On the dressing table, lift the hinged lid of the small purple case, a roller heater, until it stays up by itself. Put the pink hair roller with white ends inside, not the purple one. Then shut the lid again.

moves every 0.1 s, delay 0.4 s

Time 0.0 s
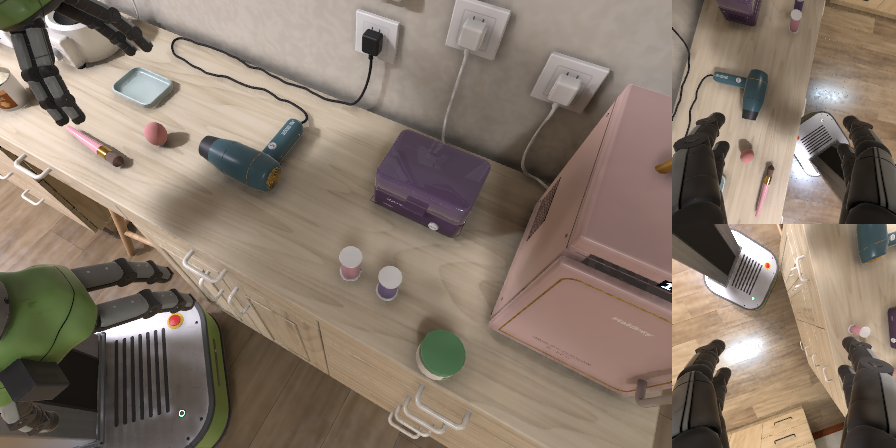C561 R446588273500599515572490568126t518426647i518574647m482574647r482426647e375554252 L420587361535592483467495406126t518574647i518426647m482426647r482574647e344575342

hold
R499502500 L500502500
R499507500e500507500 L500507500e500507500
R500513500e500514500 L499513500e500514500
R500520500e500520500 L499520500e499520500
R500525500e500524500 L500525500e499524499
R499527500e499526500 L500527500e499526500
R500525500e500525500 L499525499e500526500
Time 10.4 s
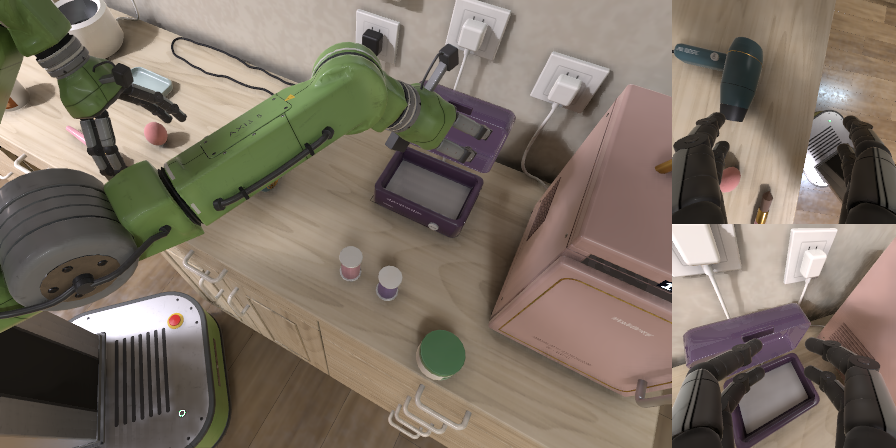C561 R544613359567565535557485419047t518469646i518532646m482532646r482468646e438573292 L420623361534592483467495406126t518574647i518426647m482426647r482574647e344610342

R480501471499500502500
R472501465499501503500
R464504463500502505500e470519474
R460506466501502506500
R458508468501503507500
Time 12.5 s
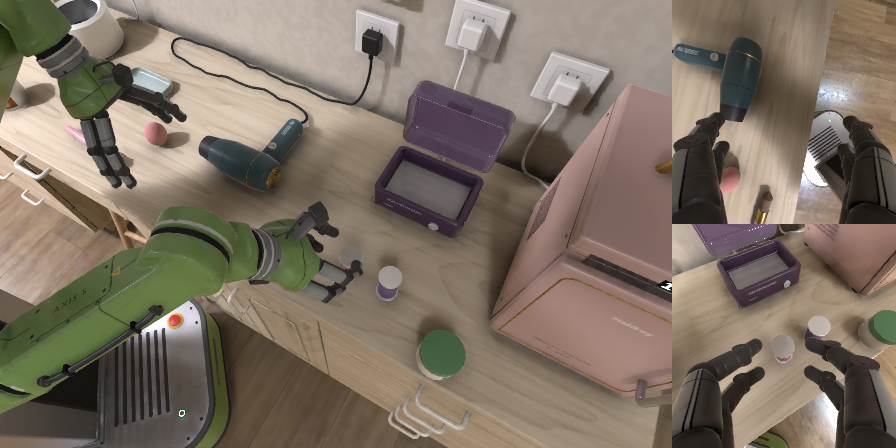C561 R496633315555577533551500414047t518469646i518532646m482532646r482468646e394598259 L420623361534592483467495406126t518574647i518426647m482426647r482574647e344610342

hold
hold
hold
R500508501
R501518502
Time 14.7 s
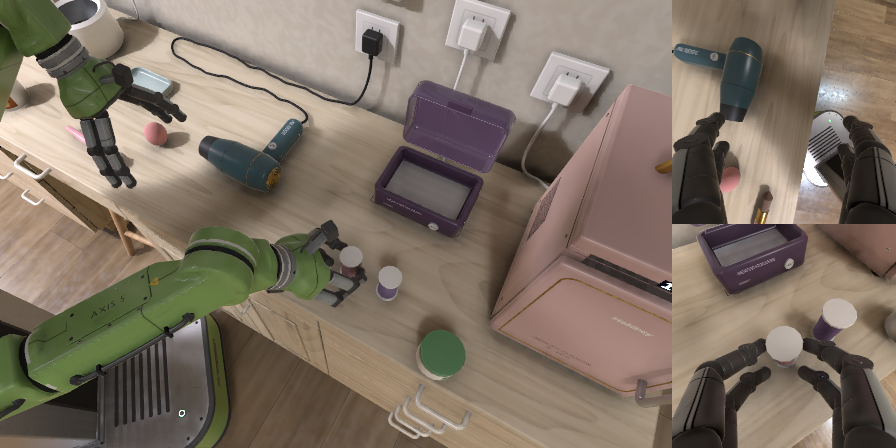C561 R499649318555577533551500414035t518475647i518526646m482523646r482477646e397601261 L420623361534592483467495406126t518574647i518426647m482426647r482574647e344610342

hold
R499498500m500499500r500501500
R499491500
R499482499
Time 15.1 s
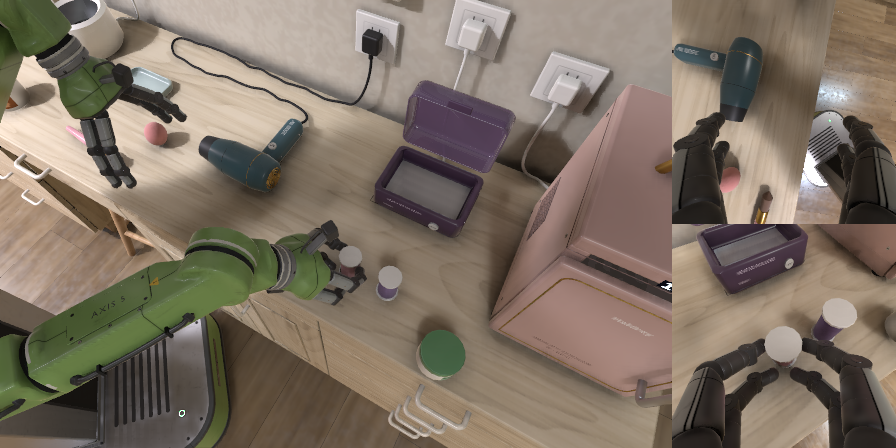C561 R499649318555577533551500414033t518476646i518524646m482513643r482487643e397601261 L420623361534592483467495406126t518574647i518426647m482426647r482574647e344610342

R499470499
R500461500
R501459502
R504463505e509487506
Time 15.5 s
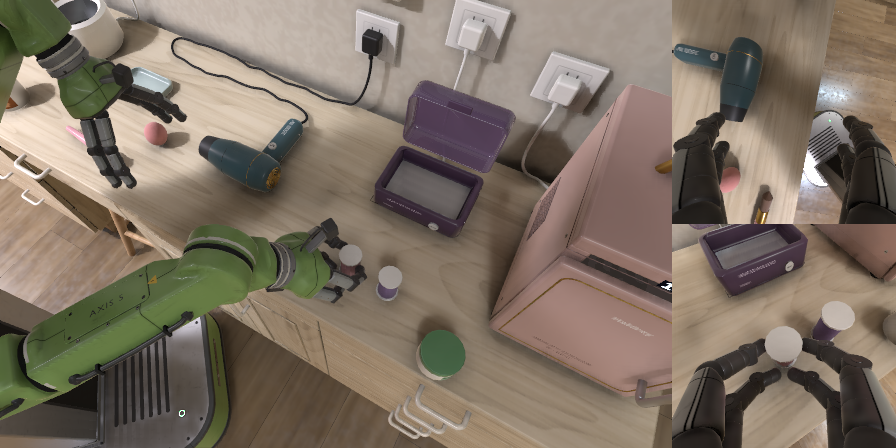C561 R499646318555577533551500414033t518476646i518525646m482511643r482489643e397601261 L420623361534592483467495406126t518574647i518426647m482426647r482574647e344610342

R510473511e515487510
R517483518e522489515
R525492527500501500500e529491521
R531497534e534489526
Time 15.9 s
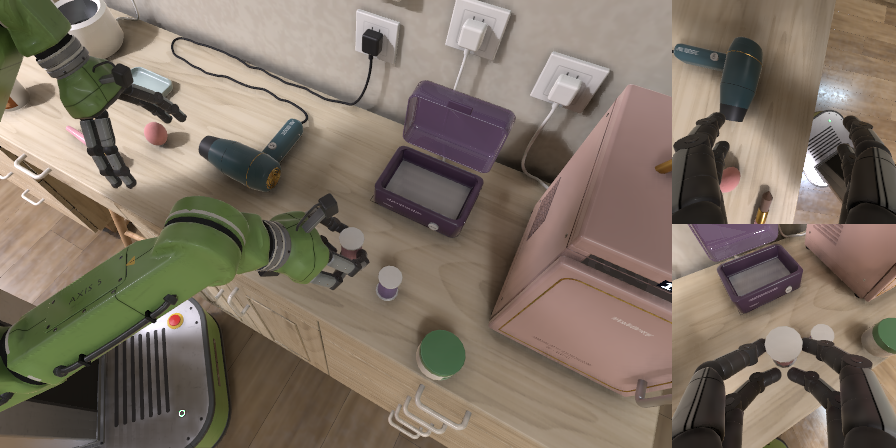C561 R500631318555576533551500414033t518476646i518525646m482511643r482489643e398598262 L420623361534592483467495406126t518574647i518426647m482426647r482574647e344610342

R534500537500501500500
R535501538
R535500538501501499500
R534500537501501499500
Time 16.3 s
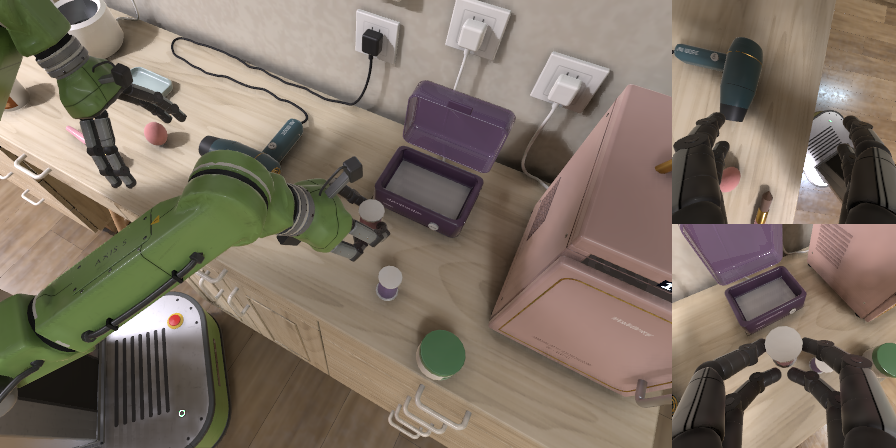C561 R508625327555577532551500414033t518476646i518525646m482511643r482489643e407593267 L420622361535592483467496406126t518574647i518426647m482426647r482574647e344610342

R532500536501501499500
R530501533
R524505526500501499500
R517509519
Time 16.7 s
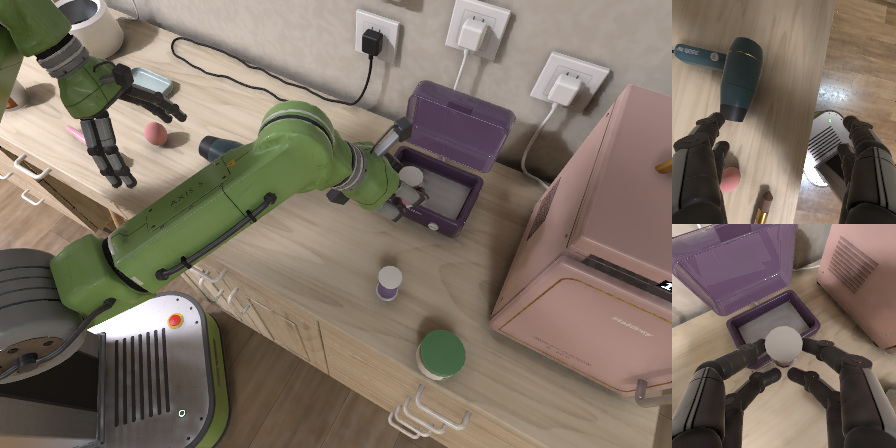C561 R524626343555577532550500413033t518476646i518525646m482511643r482489643e423586279 L420623361534592483467496406126t518574647i518426647m482426647r482574647e344610342

R509514513
R504515508
R501511503
R500504500501500500500
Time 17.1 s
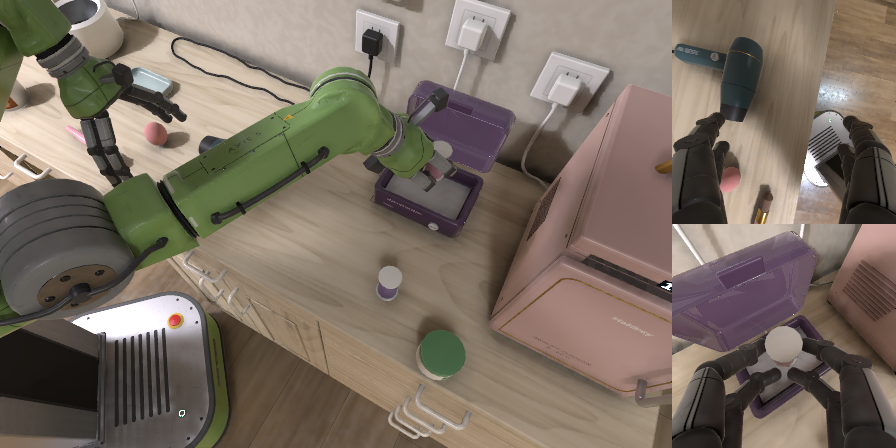C561 R536628355556577530548499412033t518476646i518525646m482511643r482489643e437575291 L420623361534592483467495406126t518574647i518426647m482426647r482574647e344610342

hold
R499499498
hold
R499500499
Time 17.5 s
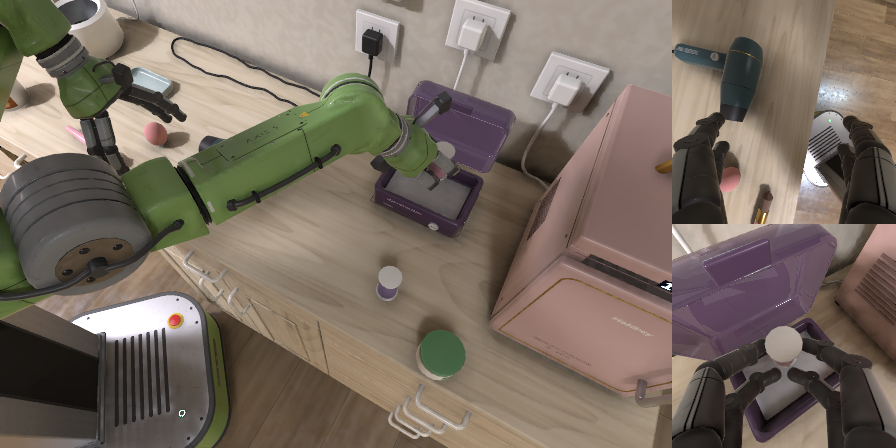C561 R538633359556577531548500412033t518476646i518525646m482511643r482489643e441572295 L420623361534592483467495406126t518574647i518426647m482426647r482574647e344610342

R499506499
R499513498
R499517498
R499517498
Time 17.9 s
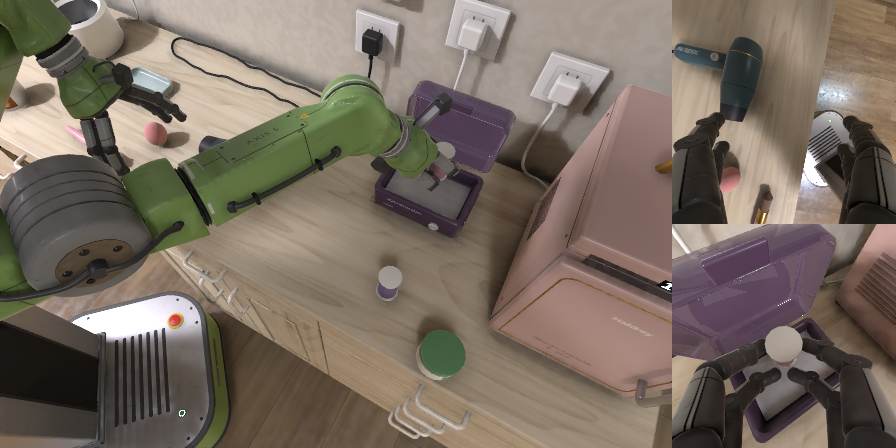C561 R538633359556577531548500412033t518476646i518525646m482511643r482489643e441572295 L420623361534592483467495406126t518574647i518426647m482426647r482574647e344610342

R499513499
R499508499t500508498i500489497
R499503499t500503499i500496499
Rt500499500i500501500
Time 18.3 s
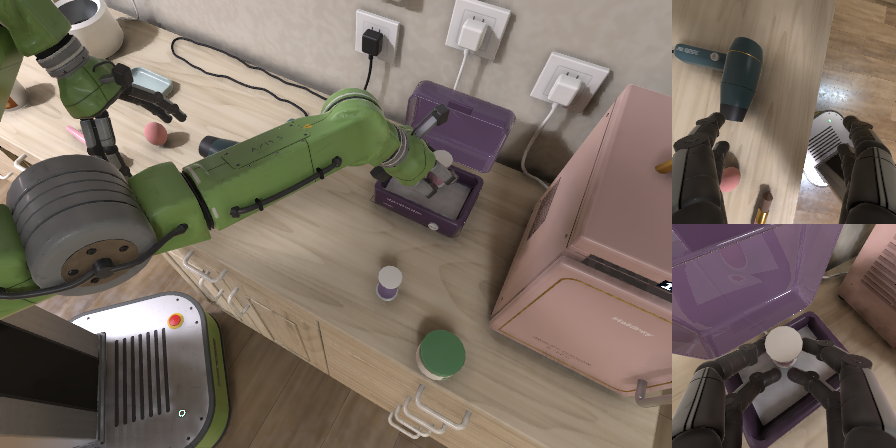C561 R538639358556577531548500412033t518476646i518525646m482511643r482489643e442573295 L420623361534592483467495406126t518574647i518426647m482426647r482574647e344610342

Rt500499500i500501500m500502500r500498500
Rt500498500i500502500m500503500r500497500
Rt500498500i500502500m500504500r500496500
Rt500494500i500506500m500509501r500491501
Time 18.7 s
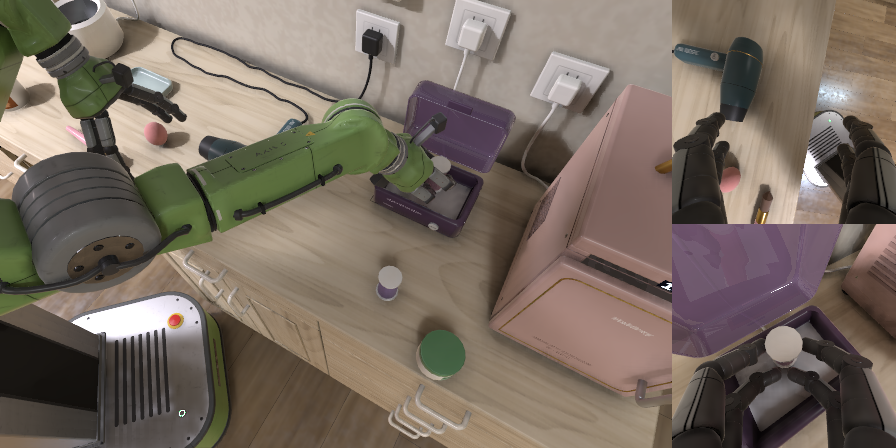C561 R539642358556577531548500412034t518475646i518526646m482511643r482489643e443573296 L420622361534592483467495406126t518574647i518426647m482426647r482574647e344610342

Rt500494500i500506500m500514503r500486503
Rt500497500i500504500m500514503r500486503
Rt500499500i500501500m500511502r500489502
hold
Rm500504501r500496501
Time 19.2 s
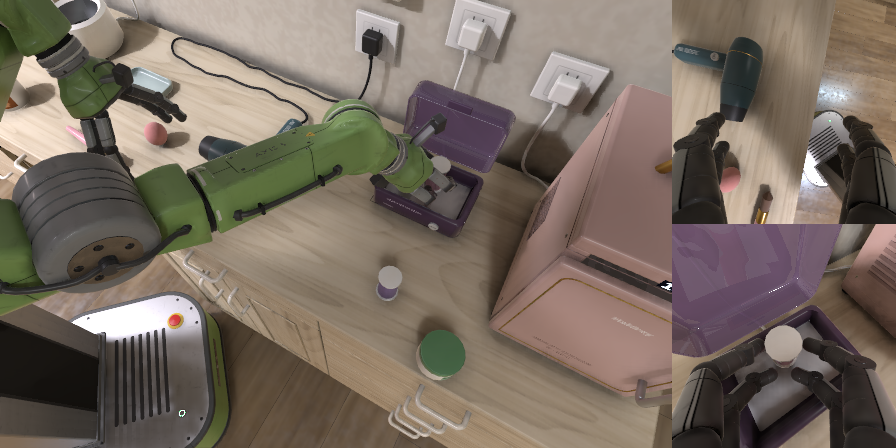C561 R539643358556577531548500412043t518471647i518530646m482517643r482483643e443573296 L420623361534592483467495406126t518574647i518426647m482426647r482574647e344610342

hold
hold
hold
hold
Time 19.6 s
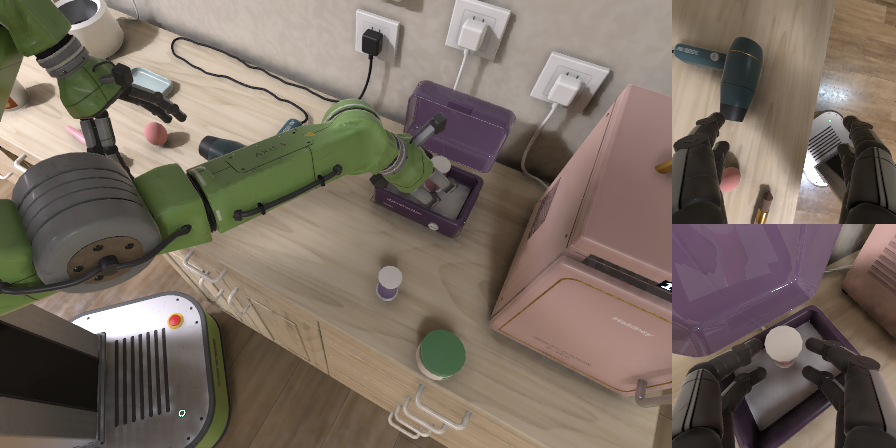C561 R538643358556577531548500412048t518468647i518532646m482530646r482470646e443573296 L420623361534592483467495406126t518574647i518426647m482426647r482574647e344610342

R498499498
hold
R499499498
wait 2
R498490498
R497479496
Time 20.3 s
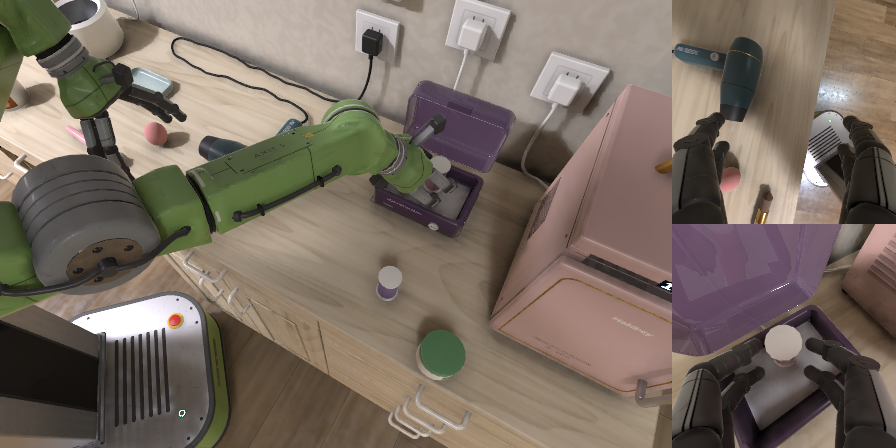C561 R538643358556577531548500412048t518468647i518532646m482531647r482469647e442573296 L420623361534592483467495406126t518574647i518426647m482426647r482574647e344610342

R497466495
R498457495500499499500
R502452496499497496500
R506452498498496493500
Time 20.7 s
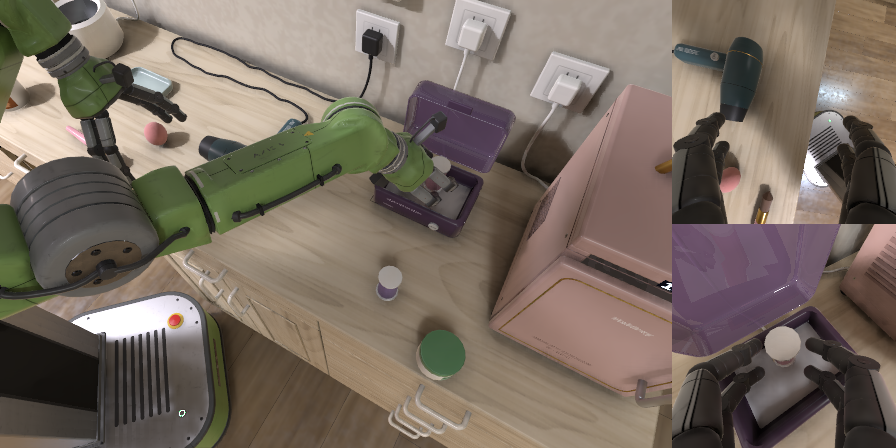C561 R538640358556577531548500412048t518468647i518532646m482531647r482469647e442573295 L420623361534592483467495406126t518574647i518426647m482426647r482574647e344610342

R509451500497495491500
R510452501497494490500
R511458503498495490500
R511466506500496492500e505486503
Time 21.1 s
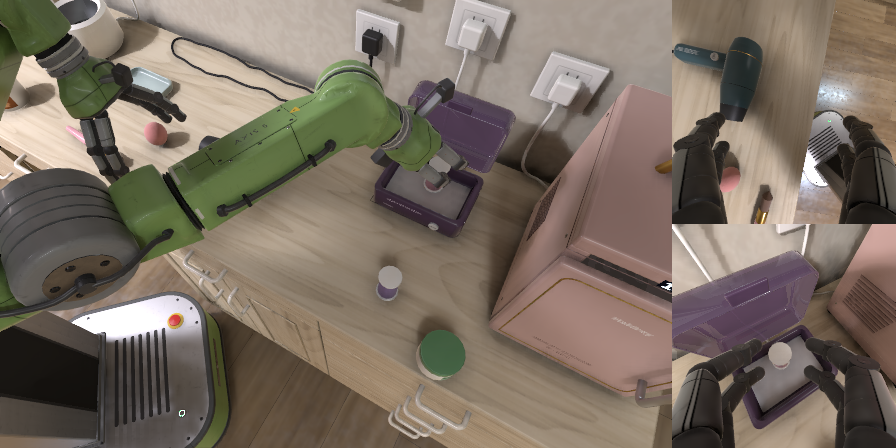C561 R539623356558575532551497414048t518468647i518532646m482531647r482469647e439573292 L420622361534592483467495406126t518574647i518426647m482426647r482574647e344610342

R513476516501497494500e510480510
R516486524502499496500
R514497526502500497500
R511502521
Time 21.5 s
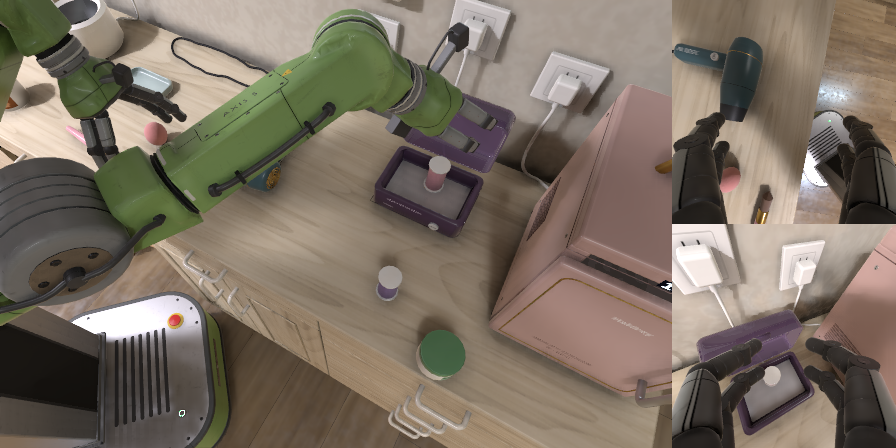C561 R543604357566567534556487418048t518468647i518532646m482531647r482469647e439569292 L420623361534592483467495406126t518574647i518426647m482426647r482574647e344610342

R505510512e509491510
R500513503e504504504
R494513491500500500500e496520495
R490506482499500501500e491526488
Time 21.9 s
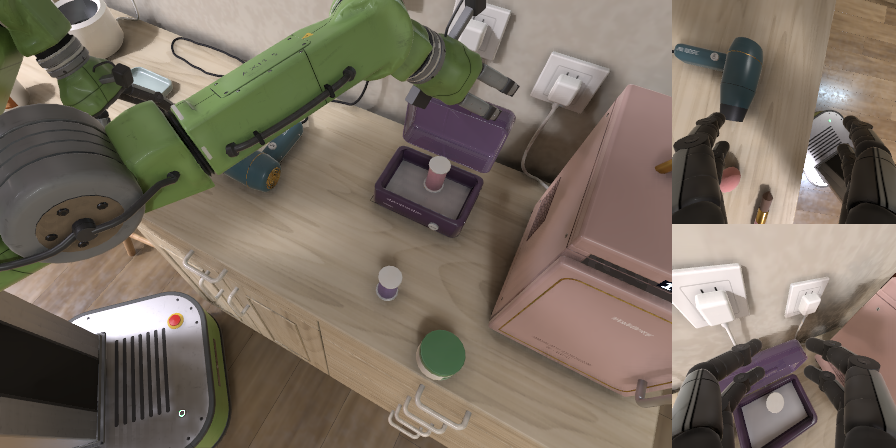C561 R550600367569563536556485419048t518468647i518532646m482531647r482469647e444560298 L420623361534592483467495406126t518574647i518426647m482426647r482574647e344610342

R485506473e487531482
R482509468498500502500e484531479
R481514465497500503500
R482518466497500503500
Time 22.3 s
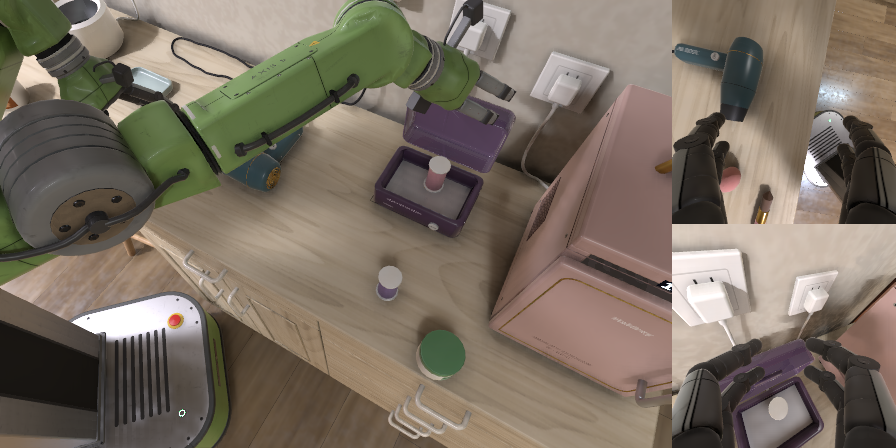C561 R550604367569563536556485419048t518468647i518532646m482531647r482468647e445561299 L420622361534592483467495406126t518574647i518426647m482426647r482574647e344610342

R482520469497500503500
R481522471496500504500
R482522474496500504500
R483522478497500503500
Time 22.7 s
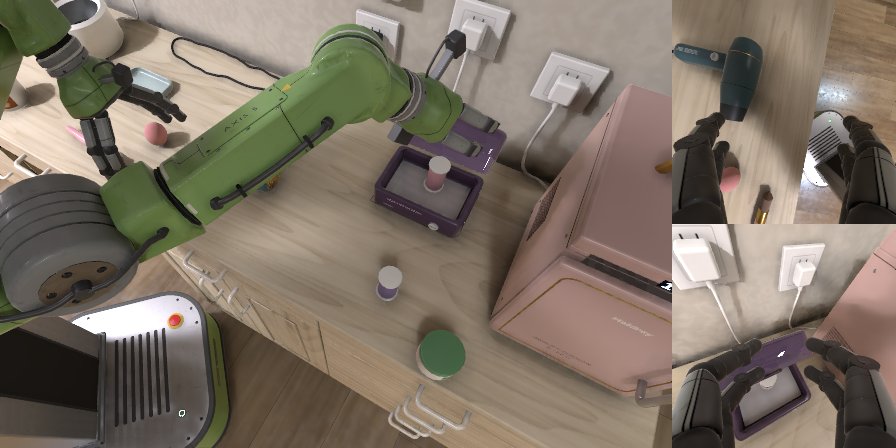C561 R543608354567566534557485419048t518468647i518532646m482531647r482469647e438574291 L420623361534592483467495406126t518574647i518426647m482426647r482574647e344610341

R486522480
R489522482499500501500
R492522485
R494522488
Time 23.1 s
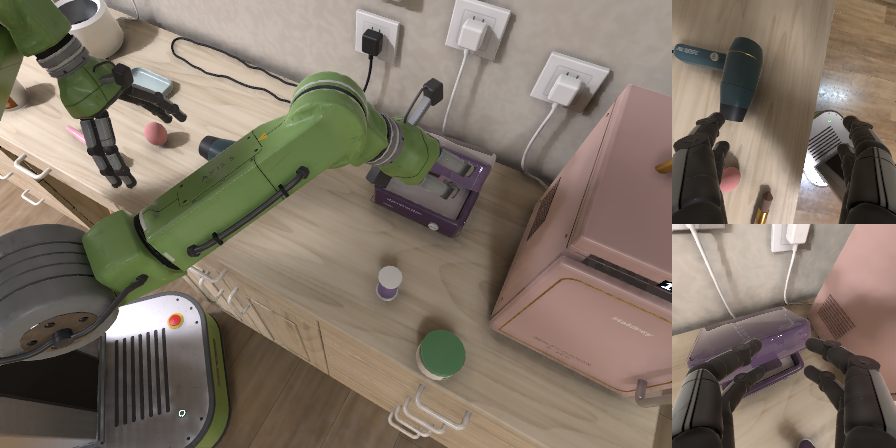C561 R535617343563571531558484420048t518468647i518532646m482531647r482469647e431583284 L420623361534592483467495406126t518574647i518426647m482426647r482574647e344610342

R494523490
R495523491500500499500
R496522493
R497519495501500499500
